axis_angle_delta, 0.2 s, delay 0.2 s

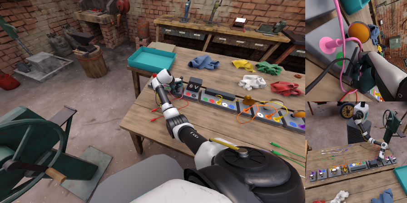R 545 -446 830, -37 -32 -87, 65 -76 0, 4, tips 17 32 107, 18 59 108, 6 43 74, -10 40 67, -21 39 60. Base. Camera 101 -35 1390, 57 -27 -78, -39 -92 3

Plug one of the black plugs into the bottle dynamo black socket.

position: 0.0 0.0 0.0; gripper: 0.0; thumb: 0.1 0.3 -0.2; index: 0.1 -0.4 -0.2; middle: 0.0 0.0 -0.5; ring: 0.0 0.0 -0.5; little: 0.1 0.0 -0.4
base: 0.0 0.0 0.0
